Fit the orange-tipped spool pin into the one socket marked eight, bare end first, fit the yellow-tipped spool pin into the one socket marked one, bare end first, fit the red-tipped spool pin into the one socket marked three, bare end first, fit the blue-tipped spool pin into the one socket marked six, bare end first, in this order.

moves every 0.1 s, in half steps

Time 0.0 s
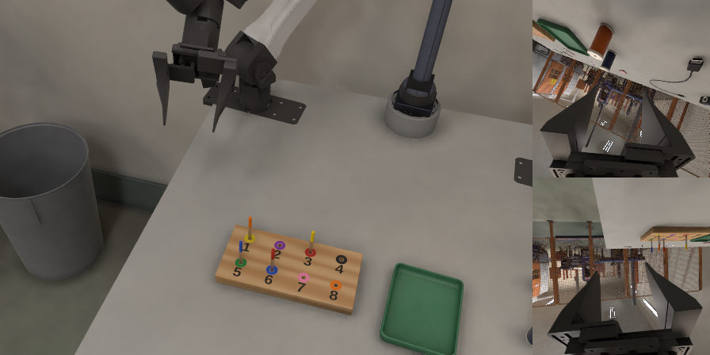C545 R474647424492549413599512497075 L626648366445552434583527452075

R500500500500500500460
R506494494502500500460
R513484485504500498463
R526476466506500494500
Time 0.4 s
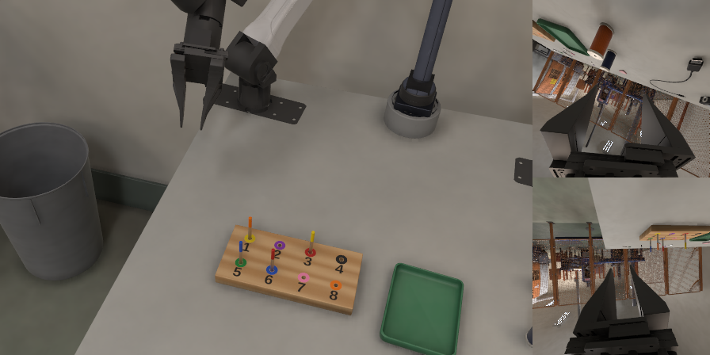C545 R476646422492551414599510497022 L626648366445552434584527452075

R539476447509500491500
R553488430511502491500
R561504422511504491500
R561518424507504491500
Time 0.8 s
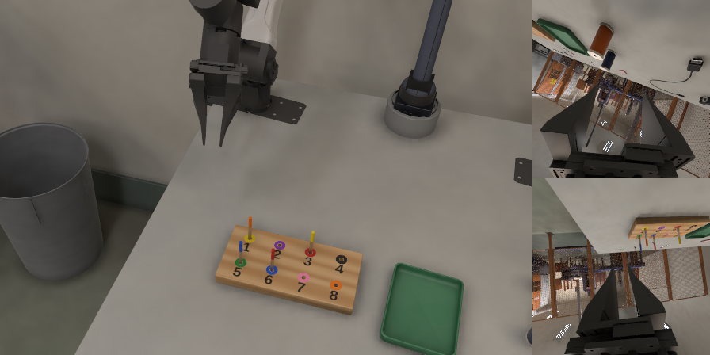C545 R486645408495557418600504496022 L626648366446552434584527452075

R557526430506502494500
R548524443502502496500
R535516456
R524508468498502498500
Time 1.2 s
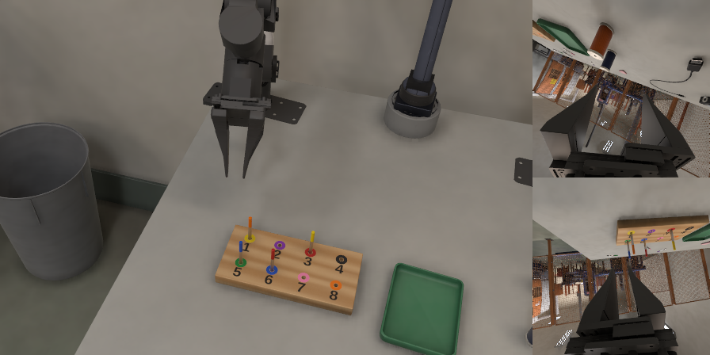C545 R494650398495559419600501495022 L626648366446552434584527452075

R513504479
R505498490
R504496494
hold
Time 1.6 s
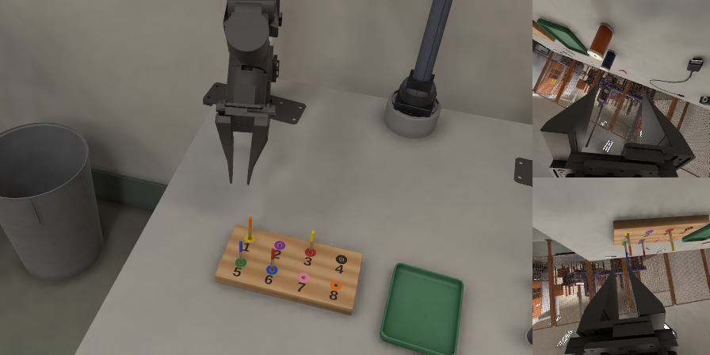C545 R495651397496559420600500495022 L626648366446552434584527452075

hold
hold
R503494486498500498500
R506496476498498498500
R512500463496496498500
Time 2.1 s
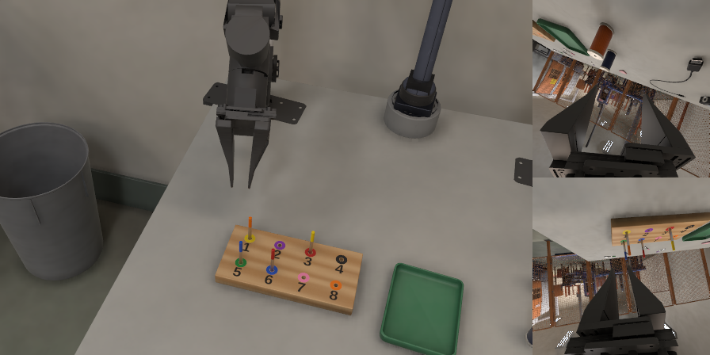C545 R496651394497559419600500496022 L626648366445552434583527452075

R515504457496494498500
R517514453498494498500
R517522455498494498500
R516530465
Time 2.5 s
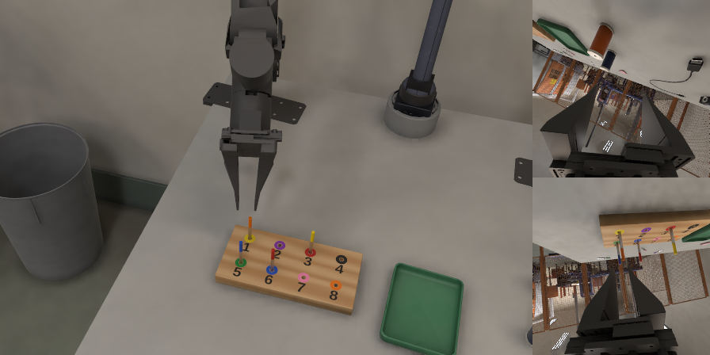C545 R499655386500558419600499499022 L626648366446552434584527452075

R512532473498496498500
R509534485
R504536496
R502532502
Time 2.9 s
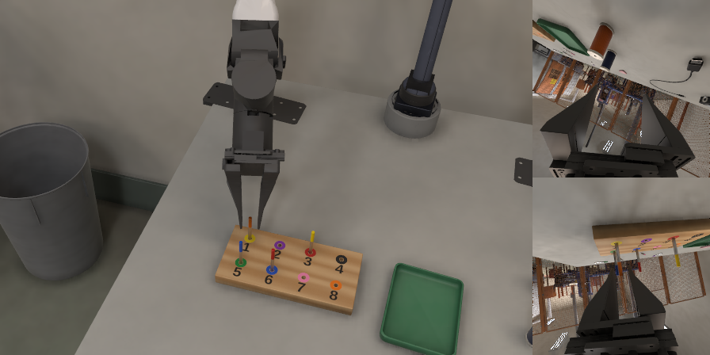C545 R500661383501557418600498500022 L626648366446552434584527452075

R502522502
R502512500
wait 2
R502504502
hold
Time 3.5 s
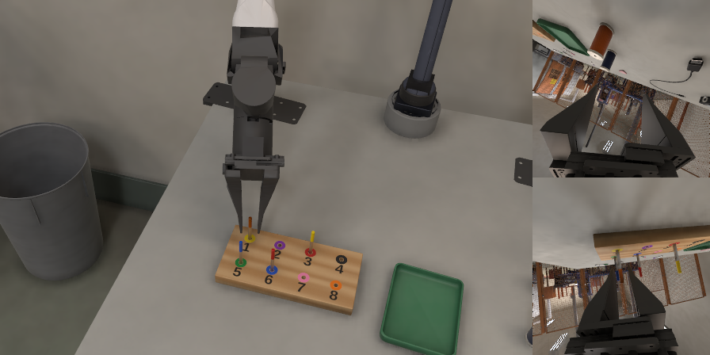C545 R500663383501558418600498500022 L626648366446552434584527452075

hold
R500504500500500500492
R500504500500500500478
hold
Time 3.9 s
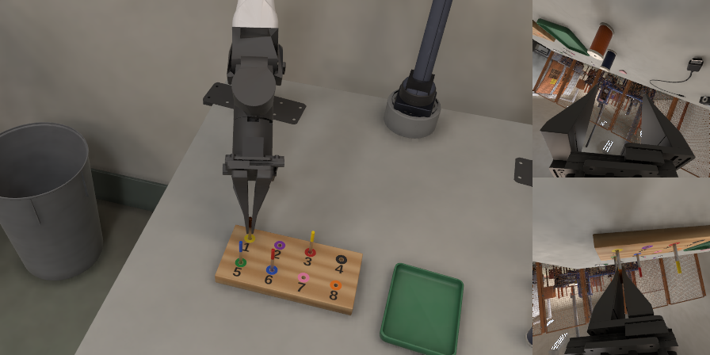C545 R499663383501557418600498500004 L626648366446552434584527452075

R502502502
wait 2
R500492498
R500482496498500500500
R502472496
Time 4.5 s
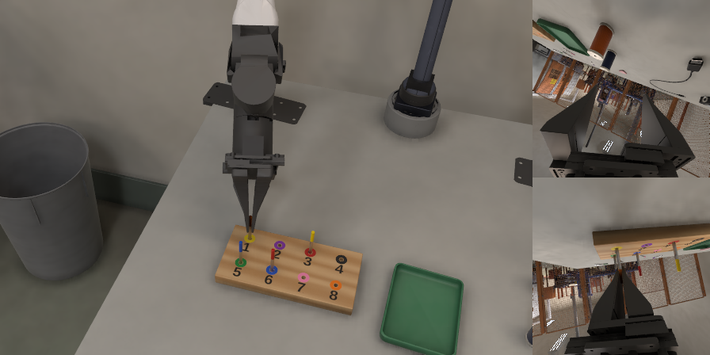C545 R500661383501558418600498500004 L626648366446552434584527452075

R500466498
R500462496
R500462498
R500468498
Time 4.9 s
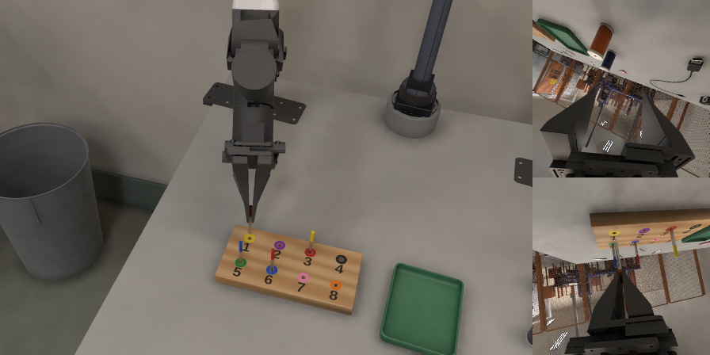C545 R500655383501557418600498500004 L626648366446552434584527452075

R500476498
R500484498
hold
hold
hold
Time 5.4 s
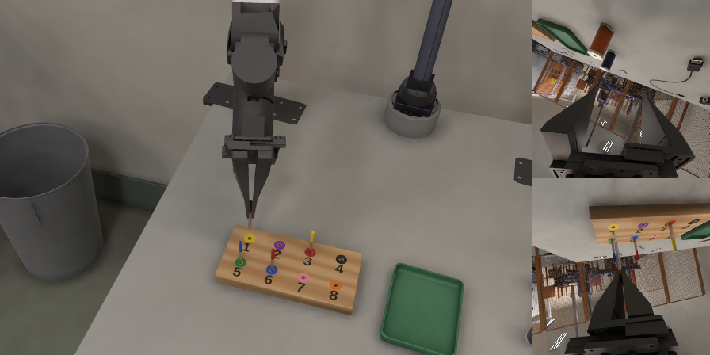C545 R500654383501557418600498500004 L626648366446552434584527452075

R513492491498498498500
R527494484498494498500
R546496473498490500500
R564498464500486500500
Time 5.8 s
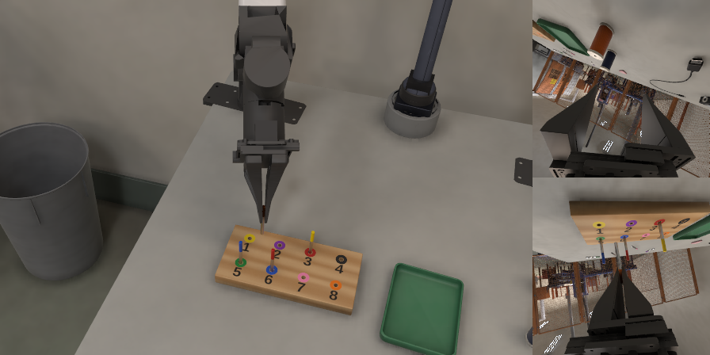C545 R506653380506557418600498505004 L626648366445552434583527452075

R579498451500482500500
R584498444500478500500
R586500442500478500500
R581502448500480498500
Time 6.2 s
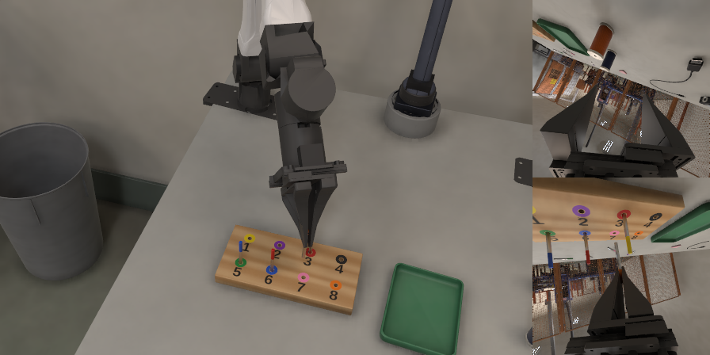C545 R522654369517558420598497519004 L626648366446552434584527452075

R573508455500482498500
R558512468500486500500
R537516479
R521516491498494500500
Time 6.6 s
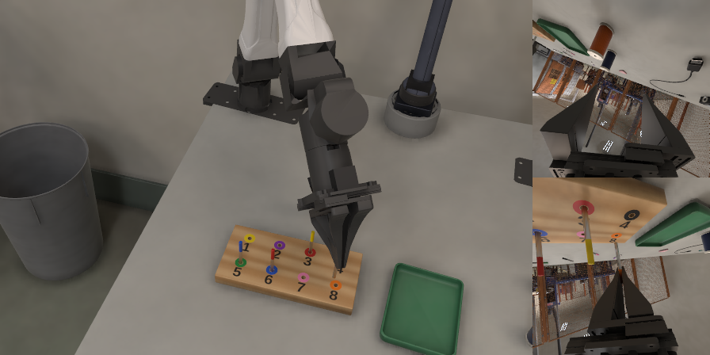C545 R531657364523558422596497527004 L626648366445552434584527452075

R510512495
R504506498
R502506498
hold
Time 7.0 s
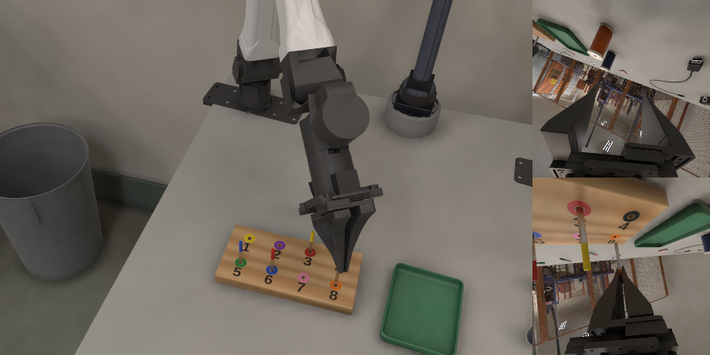C545 R532657363524557421596497527004 L626648366445552434583527452075

hold
hold
hold
R502506500
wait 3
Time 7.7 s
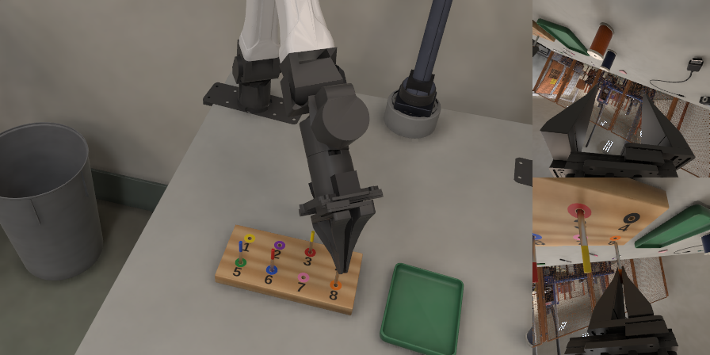C545 R532658363524557422596497527004 L626648366446552434584527452075

R502510502500500498500
R500514502
R502516504502500500500
R502514504
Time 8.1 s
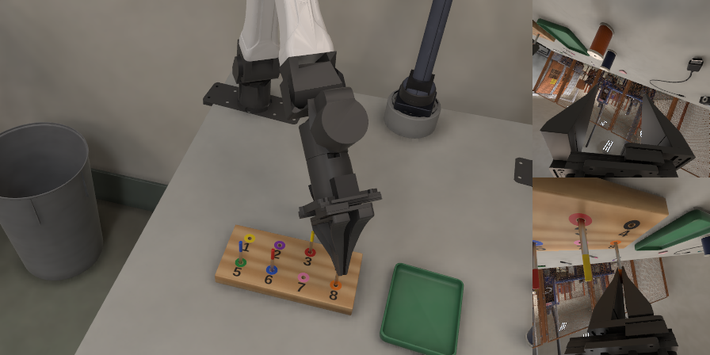C545 R532659363524557422596497527004 L626648366446552434584527452075

R496514504504500500500
R497520508506500500500
R499524512508500501500
R497530514510500503500
R493532515
R493536515
R499536514
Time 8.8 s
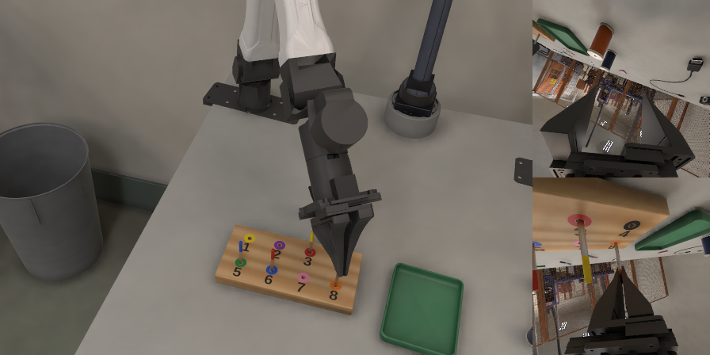C545 R532660363524557421596497527004 L626648366446552434584527452075

R499536512508500503500
R497530510506500502500
R498522506
R498516506504500502500
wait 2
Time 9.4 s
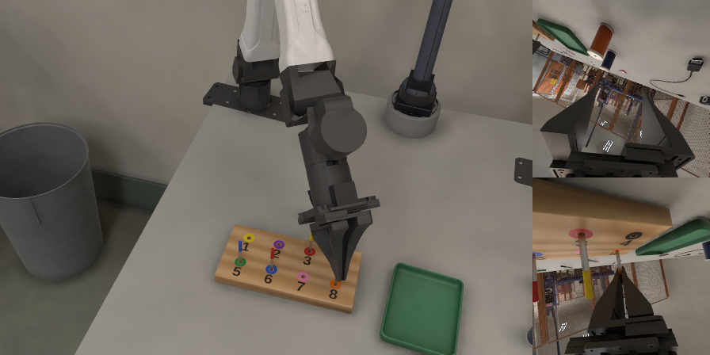C545 R532662363524558422596497527004 L626648366446552434584527452075

R498518506504500502518
hold
hold
hold
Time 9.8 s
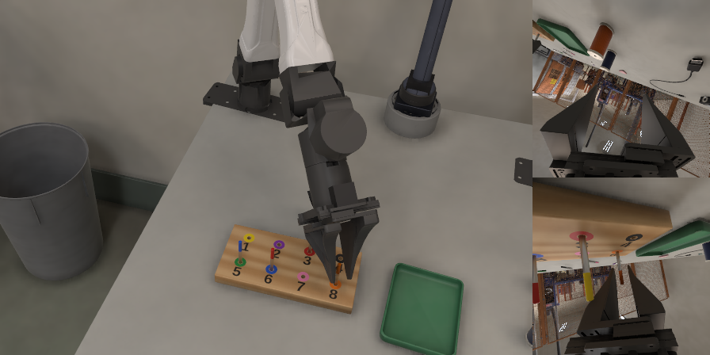C545 R532663363524558422596497527022 L626648366446552434584527452075

R498508504
R498502504
R502490504
R502470502
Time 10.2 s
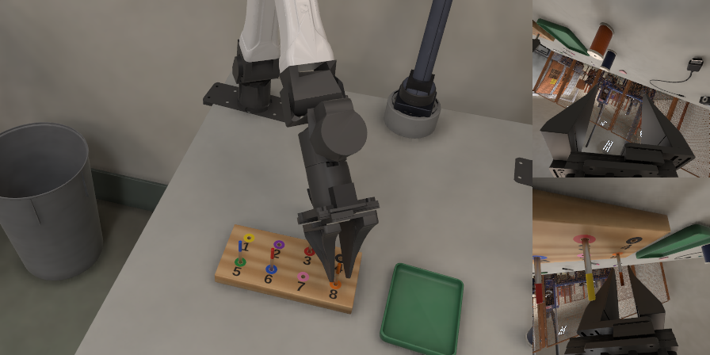C545 R532663364524560424596497527022 L626648366446552434584527452075

R500452500
R496444502
R489448511
R484460525498502500500
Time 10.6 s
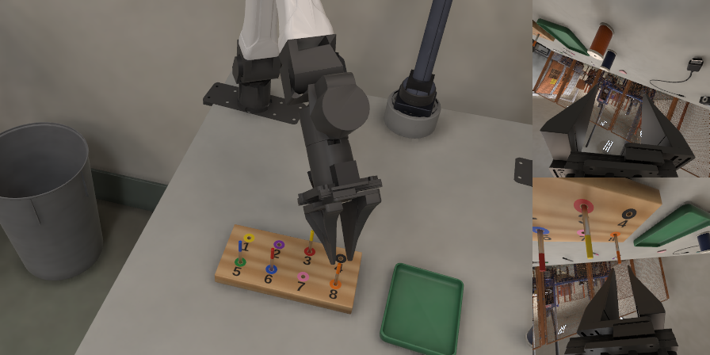C545 R530654366523559423596497527022 L626648366446552434584527452075

R474480536498504500500
R467504546498506500500
R467524550
R473534546500504500500
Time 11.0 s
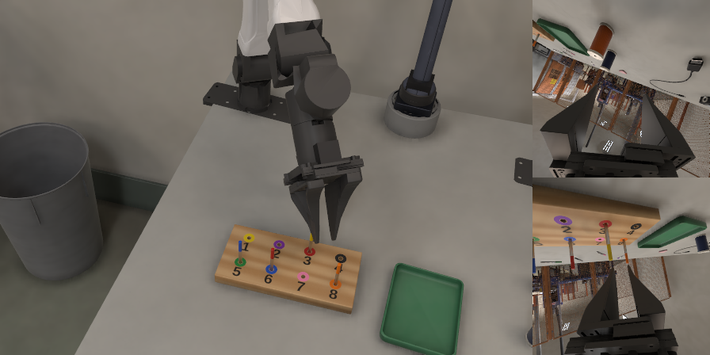C545 R525655375521559422597497524022 L626648366446552434584527452075

R480536531
R487534517498502500500
R492526505
R496518498
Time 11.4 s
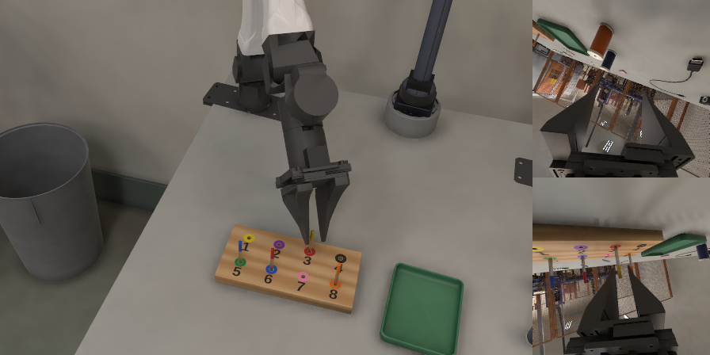C545 R523661378521558421597497523022 L626648366446552434584527452075

R498516498
hold
hold
hold
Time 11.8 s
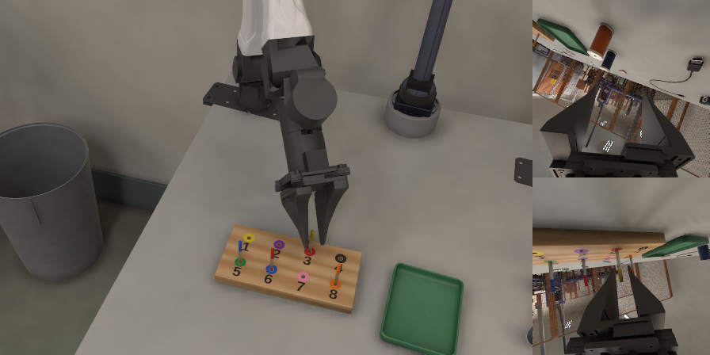C545 R523662377520558421597497523022 L626648366446552434584527452075

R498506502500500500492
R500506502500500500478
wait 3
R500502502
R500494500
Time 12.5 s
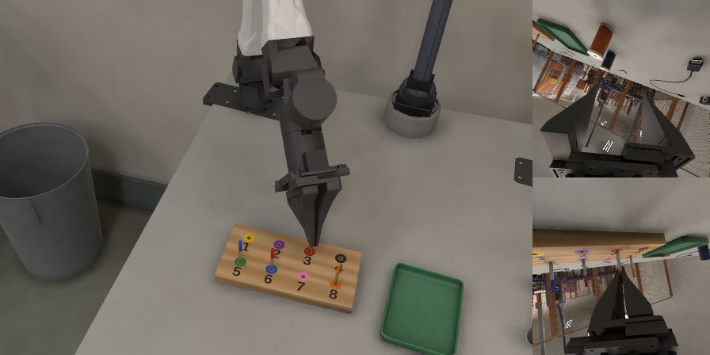C545 R523662378521558421597497523003 L626648366446552434584527452075

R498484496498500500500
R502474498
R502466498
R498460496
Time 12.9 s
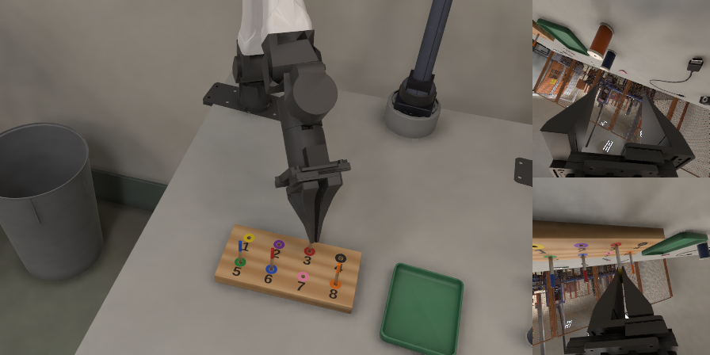C545 R523659378520558421597497523004 L626648366446552434584527452075

R500460496
R502468498
R500476500
hold
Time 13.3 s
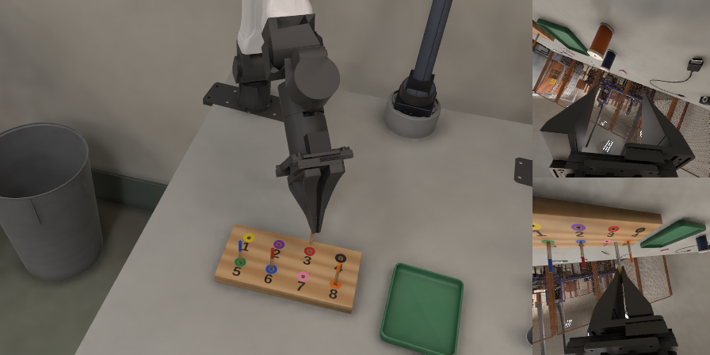C545 R523654377520558421597497523003 L626648366445552434583527452075

hold
R502492498
hold
R496490496
R488492499498504500500
R476492504500508500500
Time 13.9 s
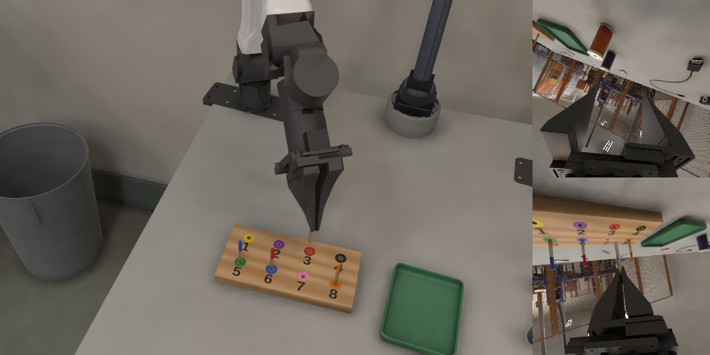C545 R522653377519558421598498522003 L626648366446552434584527452075

R455494511500514498500
R437498516500518498500
R425506521502522500500
R423508521504522500500
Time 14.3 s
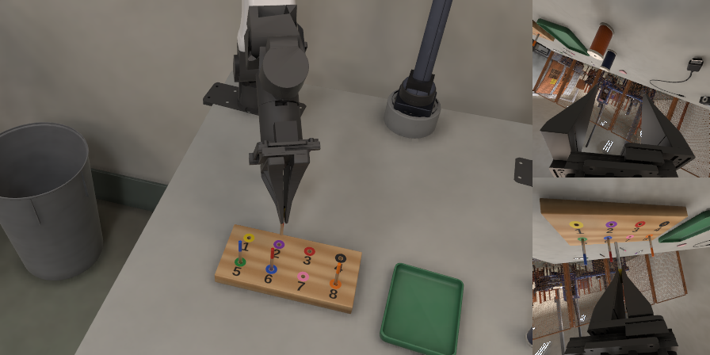C545 R509653381510558419599497510003 L626648366445552434584527452075

R431512521502520500500
R443516518502518498500
R465520510
R480518503500506500500
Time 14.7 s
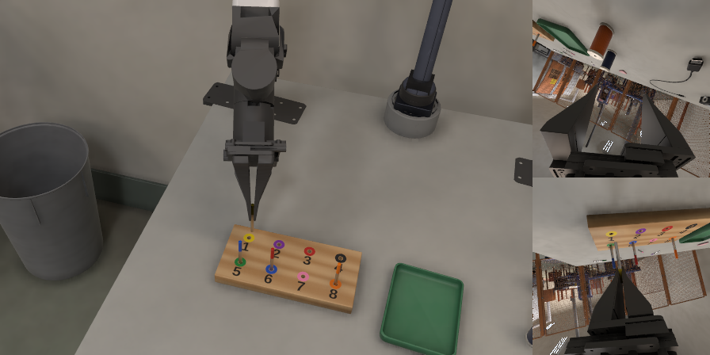C545 R500656384502559419600496500003 L626648366445552434583527452075

R492514499
R496510498
R500508498
hold
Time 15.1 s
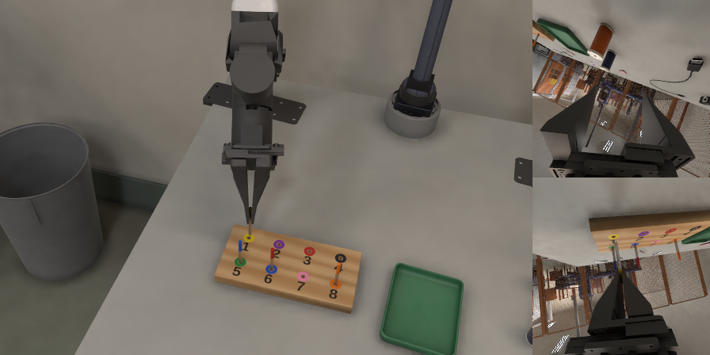C545 R499657383501559419600497499003 L626648366446552434584527452075

R496506500
hold
hold
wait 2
R498510502
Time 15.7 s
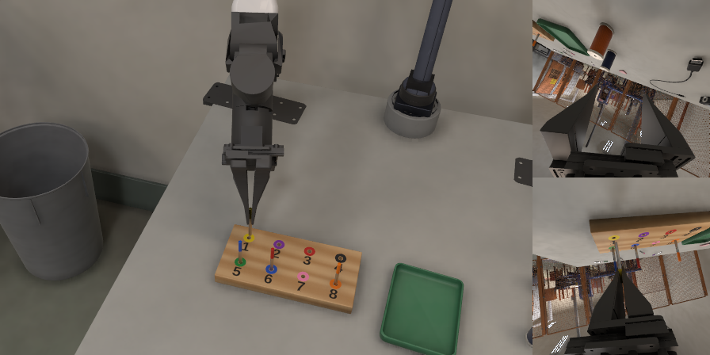C545 R499658383501559419600497499003 L626648366445552434584527452075

R498516502500498502500
R498516504
R498512502500498502500
R498514506502500502500
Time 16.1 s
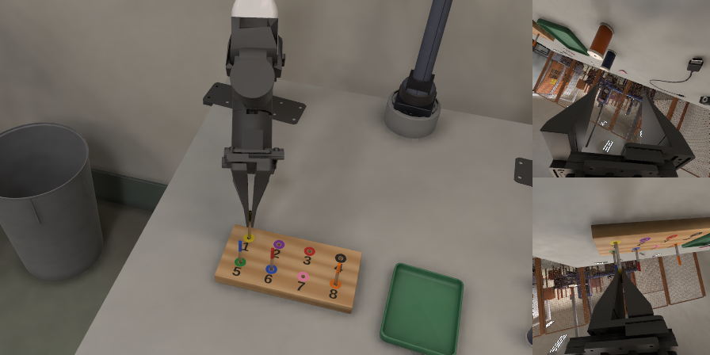C545 R499660383502558419600498501003 L626648366446552434584527452075

R499520510506500502500
R497524512508500499500
R497528516510500499500
R499530518
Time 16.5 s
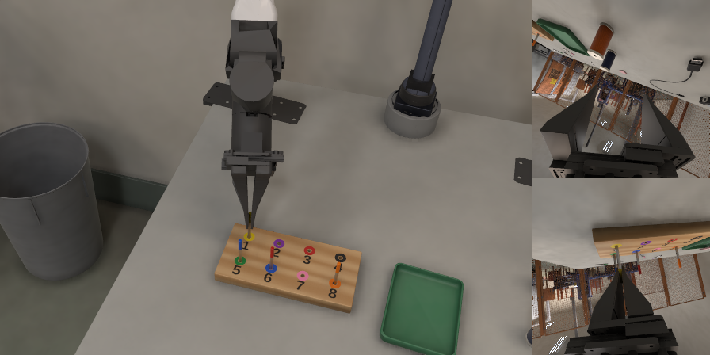C545 R499661384502559420600498500003 L626648366446552434584527452075

R499524514508500501500
R499518508506500500500
R496516504504502498500
R500516502502502498500
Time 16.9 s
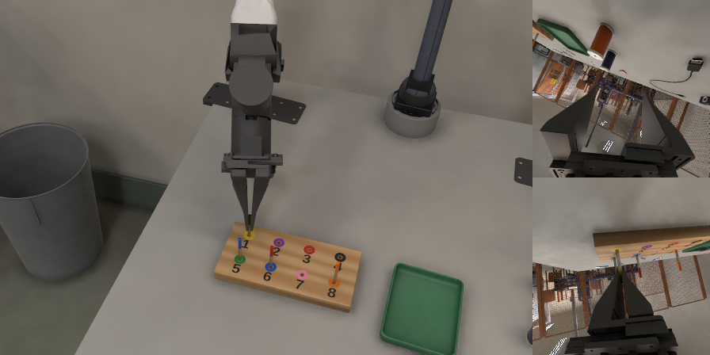C545 R499663384502560420600497500003 L626648366446552434584527452075

R498516502
R496516504502502498500
hold
R501518508506502500500
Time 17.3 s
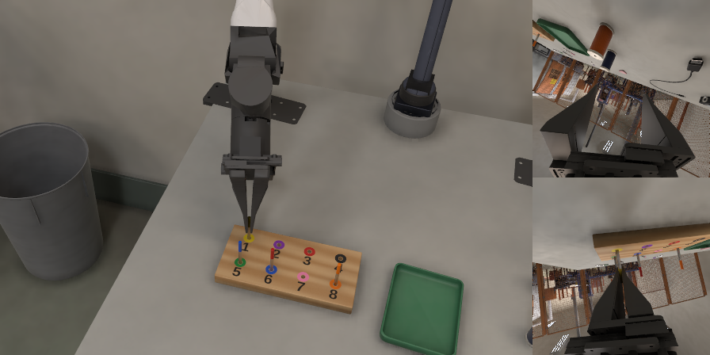C545 R499663383502558418600497500003 L626648366446552434584527452075

hold
hold
R500500500500500500500
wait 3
R500502500500500500518
hold
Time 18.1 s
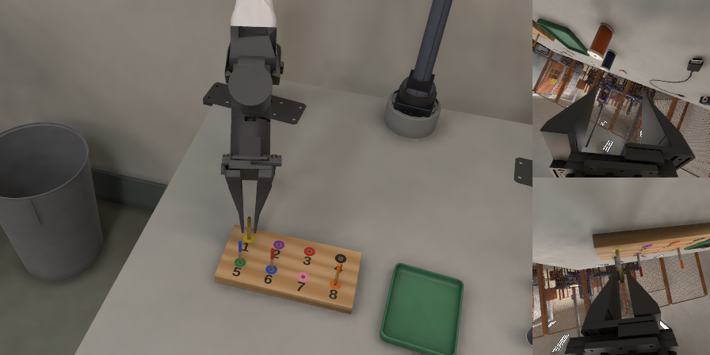C545 R499662383502558418600496500021 L626648366445552434583527452075

hold
hold
hold
R500502504504500500500
R499500508506502500500
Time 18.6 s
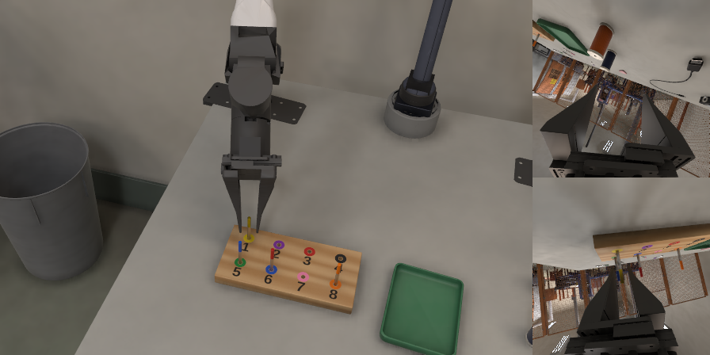C545 R499663384502559419600496499021 L626648366446552434584527452075

R501484508
R500460502502500500500
R503442492
R509438485498498500500
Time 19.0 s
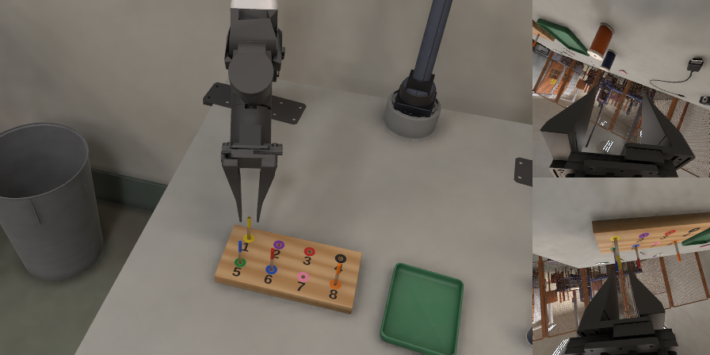C545 R500656384502560420600496499021 L626648366445552434583527452075

R516450475496496500500
R525464460496494500500
R533488450498492500500
R533514448498490502500
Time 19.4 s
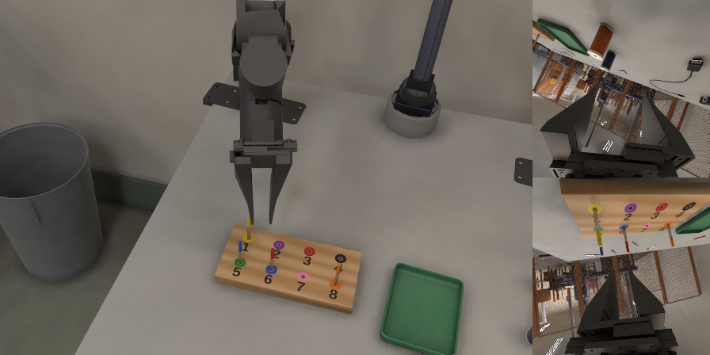C545 R504651376506559419600496504021 L626648366445552434583527452075

R527534454498492502500
R522542464498494502500
R514540475
R507538485
